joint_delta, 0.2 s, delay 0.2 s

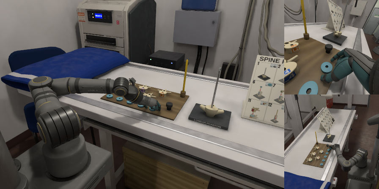R joints -69 87 -92 132 105 44 23, 483 -120 20, 55 7 -83, 13 -99 0, 34, tips 13 7 105, 12 71 106, 5 37 63. Torso joints 405. Base. Camera -239 -436 515, 78 41 -47, 47 -88 1

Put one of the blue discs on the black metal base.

R500501500499499499502482t499511500i500484500m500500501 B500500500
